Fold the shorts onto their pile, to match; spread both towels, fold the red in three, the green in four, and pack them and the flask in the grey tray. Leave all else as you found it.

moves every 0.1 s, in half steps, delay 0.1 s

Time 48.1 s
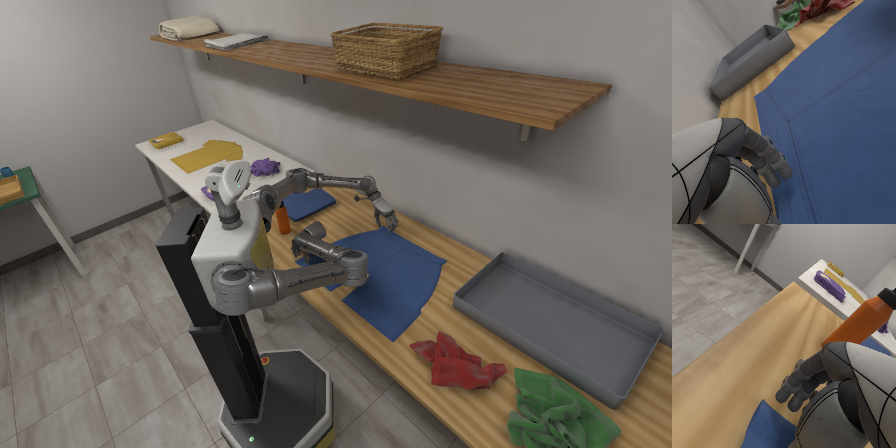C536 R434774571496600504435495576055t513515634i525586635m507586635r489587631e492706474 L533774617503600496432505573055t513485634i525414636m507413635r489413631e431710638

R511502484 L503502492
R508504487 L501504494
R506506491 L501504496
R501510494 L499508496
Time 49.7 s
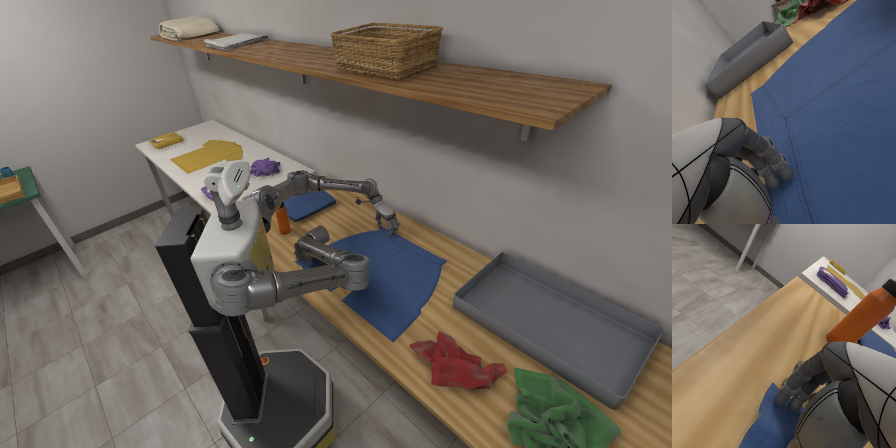C536 R437777567497600504435495576041t514524633i525579635m507583635r489582631e493707471 L535777615503600496432505573052t513484634i525416636m506415635r489416631e433713637

R501502494t501521494i499487497m500490498r500493500 L501504494t503466491i499518496m500510498r500504500
R501500494t499505500i500495500m500494500r500492500 L501502494500500498500t502474492i499515497m500510498r500505500
R501498494t497496503i500499501r500493500 L501498494t500490498m500507500r500507500
R499498494t497491503i500503501m500500501r500497500 Lt498502502i500503500r500508500
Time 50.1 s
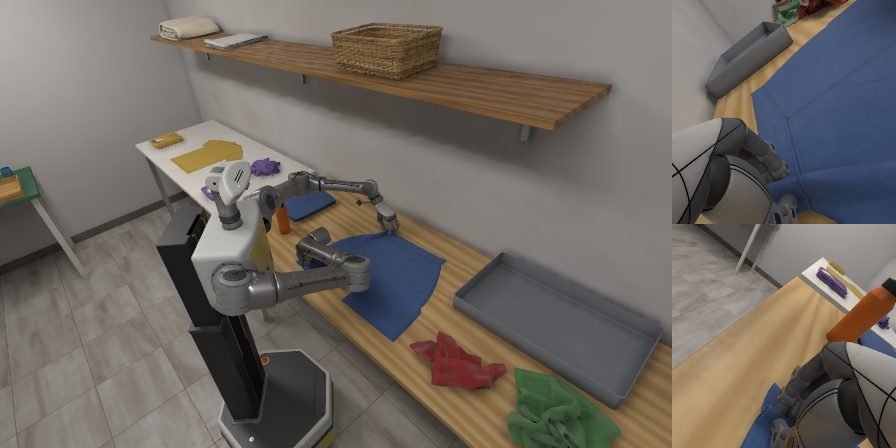C536 R438778567496600504435495576006t518547628i524566633m507572633r489574631e494708470 L536778614503600496432505574006t519452627i524432633m506426633r489422631e433713636

R501500494t497487504i501506502m500502501r500501500 L501498494t497505503i500502501r500506500
R501500494t497484504i501509502m500503502r500504500 Lt497508503i501499501m500501501r500503500
R501500494i501506502m500501502r500502500 L501498494t497512504i501496502m500500501r500499500
R501502494t498488503i501504501 L501498494t497514504i501493502m500498502r500497500
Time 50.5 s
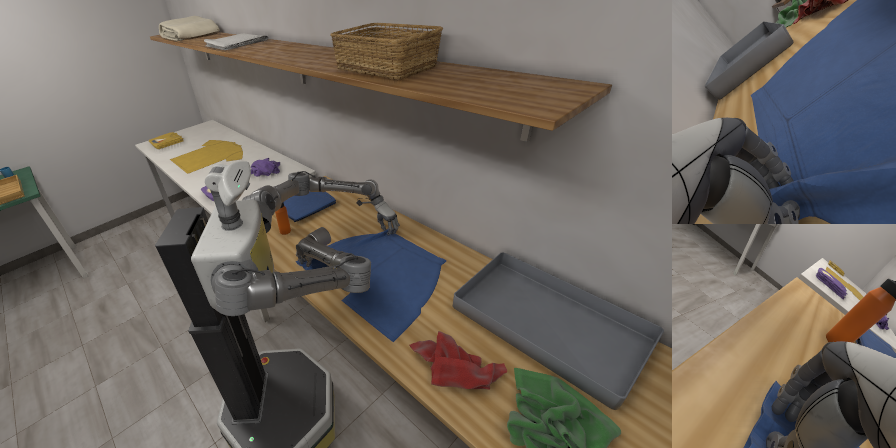C536 R439778566496600504435494576022t516535632i525572635m507574635r489574631e494708469 L536778614504600496432505573011t517459631i524433634m506428634r489429631e433714636

R503502494t499494502i500500501m500498500r500498500 L503500494i501496502m500500501r500499500
R503504494t499499501i500498500r500496500 Lt498508502i500497501m500501501
R503504492t500507499i499494499m500497499r500494500 L501502496t499503501i500500501r500502500
R503504492t501515496i499490497m500494498r500494500 L501502494t500499500i500501500m500501500r500504500
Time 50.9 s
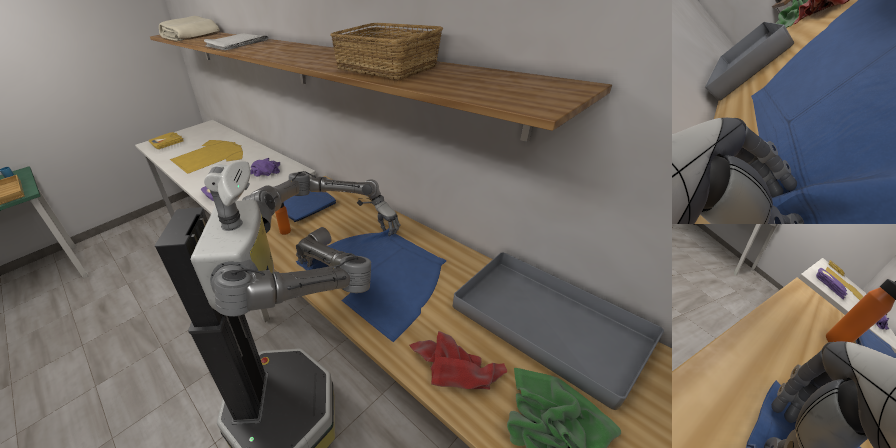C536 R439777565497600504435495576024t516533634i525573636m507573636r489572631e495707468 L537777613504600496432505573023t516468634i525429635m507428636r489427631e434714636

R503504494t502523492i499486496m499492497 L503502494t501490498i500506499m500503499r500506500
R501502496t502523490i499486495m499492497r500497500 L503504494t502480494i499511497m500505498r500506500
R501500494t501517493i499490497m500493498r500498500 L501502494t503472490i498515495m500508497
R501498494t501516493i499489496r500498500 L501500494t502476489i498514494m500508497r500503500
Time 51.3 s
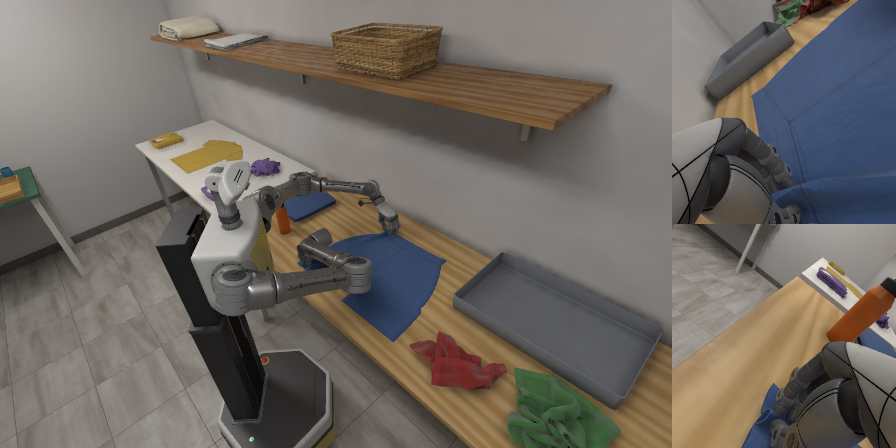C536 R440778564496600504435495576001t519548630i524564633m506566633r489566631e495708467 L538778612503600496432505573006t518457631i524436634m507432634r489434631e435714636

R501498494t501516493m500494498r500498500 Lt501482492i499512495
R501500496t500514494i499489497m500494499r500497500 L501500496t501483493i499512496
Rt500510496i498491498m500495499 Lt501485494i499511497m499505499r500501500
Rt500507498i499493498r500498500 Lt500487495i499510497r500502500
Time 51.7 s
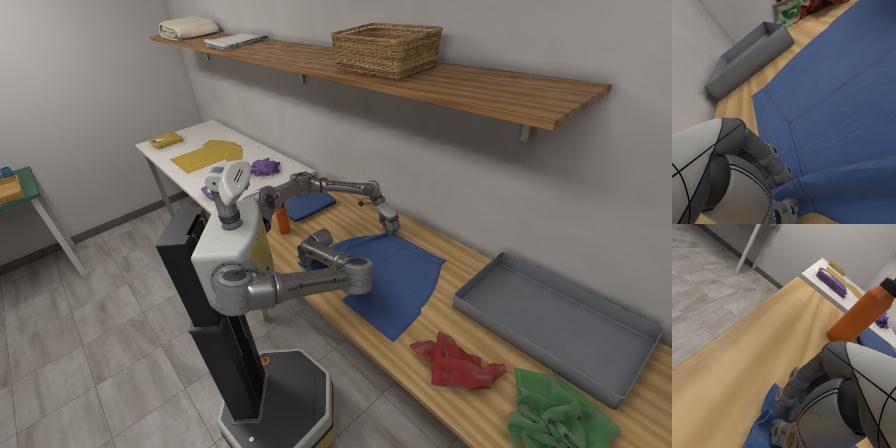C536 R440778564496600504435494576000t518548630i525564634m507565634r489563632e495707467 L538778612503600496432505573002t518454631i525436634m507434634r489436631e435714635

Rt499504499i499495498m500496499r500498500 Lt500490496i499509497m500504499
Rt499500500i500497499m500498500 Lt500493498i499507498m500503499r500502500
Rt499498501i500498500 L498500498t499496499i499505499m500502500
Rt499496501i500499500m500499500 Lt499499500i499503499m500501500
Rt499495502i500500501 Lt499500500
Ri500501501r500499500 Lt499502501i500501500r500501500
Rt499496502m500501501 Lt499503501m500500501
Li500500501
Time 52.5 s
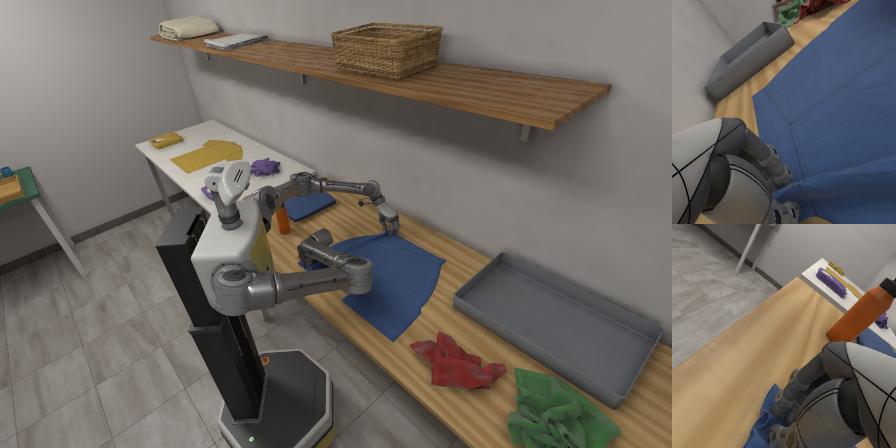C536 R440778564496600504435494576004t517543633i525563635m507564635r489561632e495707467 L538778612504600496432505573005t517458633i524437634m506435634r489439631e435714635

Rt499496501m499500500r500499500 Lt499502501
Rm500499500 Lt499502501i500499500m500499500
Rt500501500i500498500m500498500 Lt500495499i500503499m500501499r500501500
Rt500507498i499495498m500497499 L498502498t501486495i499507497m500504498
R501502496t501516494i499491496m500494498 L501502496t502477490i498513495m500507497
Rt503525488i498485493m499491496r500499500 Lt503474488i498515494m500508497
Rt502525488 Lt503475488
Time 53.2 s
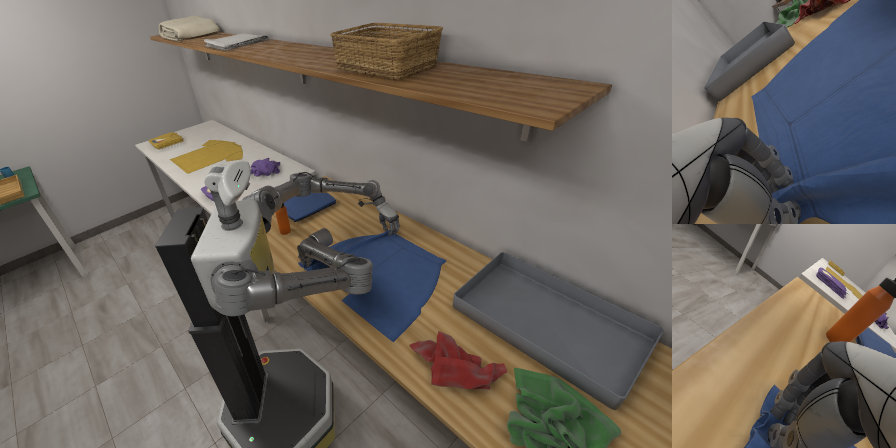C536 R441778564496600504435494576001t518545632i524562634m507563635r489560632e495707467 L538778612504600496432505573003t518457632i524438634m507436634r489440631e435714635

Rt502524488 L498500498t503475488
Rt502524488 Lt503474488i498515494
Rt502524488 Lt503475488m499508497
Rt502524488 Lt503474488i498516494r500501500
Rt502524488i497485494r500499500 Lt503474488
Rt502524488 Lt503474488
Rt502524488 Lt503474488r500501500
Rt502524488 Lt503473487i497517493
Rt502524488 Lt503473487
Rt502524488 Lt503473487m500509497
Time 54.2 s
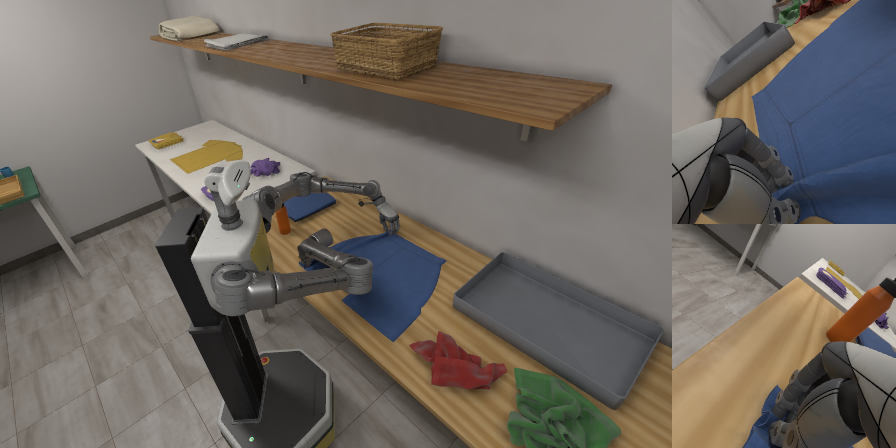C536 R441778564496600504435494576000t518546632i524562634m506562634r489558632e496707466 L538777612504600496432505573002t518456633i524438635m506437634r489442631e435714635

R499498496t502524488 L498498498t503473487
R501494496t502524488i499484493 L500494498t503473487
R501488496t502524488 L501488496t503473487
R498480498t502524488m500492497 L501480496t503473487r500501500
R499476496t502524489i497484494 L499474496t503473487
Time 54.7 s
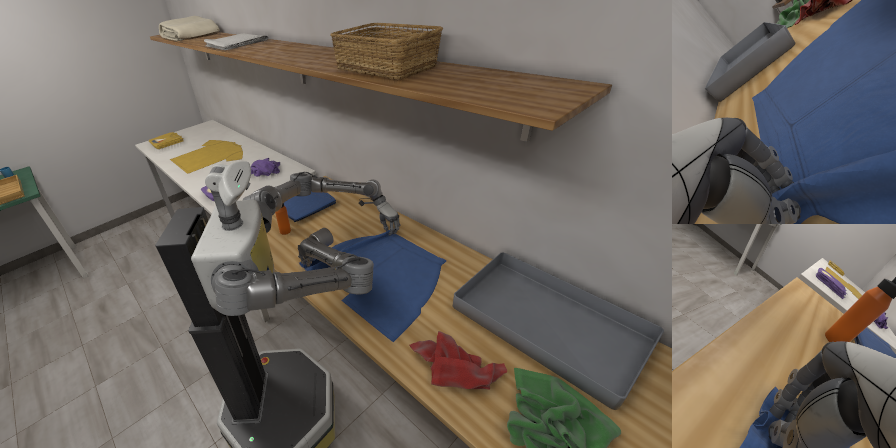C536 R441776563496600504435495576000t518547632i526562634m506561634r489558632e496707466 L539776611503600496432505574002t518456633i524438635m507437635r489442631e436714635

R499476496t502524489 L499472496t503473487
R499478496t502524488 L498476498t503473487
R498482498t502525488i496483493m500491496r500499500 L500482498t503473487
R498488498t503525488 L500488498t503473487
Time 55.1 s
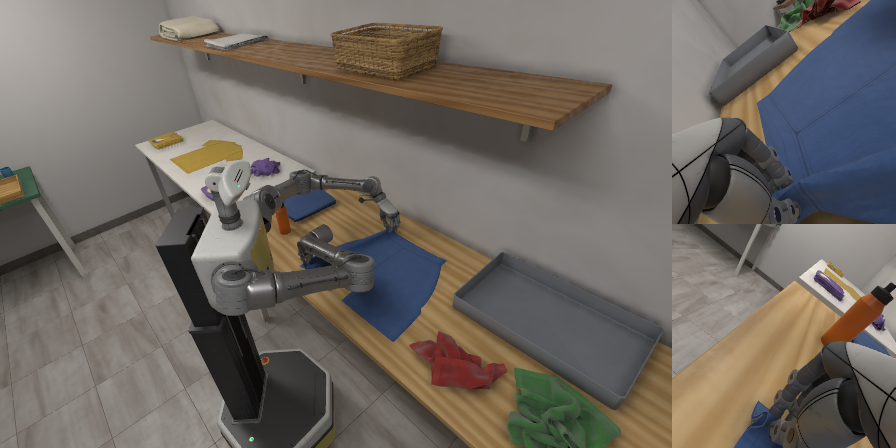C536 R441772563496600504435495576000t518548632i525562635m506561635r489558632e497704466 L539772611503600496432505574002t518456633i524438635m507438635r489443631e435712636

Rt503525488i497482493 Lt503473487
Rt503525487r500499500 Lt503473487
Rt503525487 Lt503473487
Rt503525487r500499500 Lt503473487
Rt503526487m500491496 Lt503473487
Rt503526487 Lt503473487
R498490498t503526487 L498494498t503473487
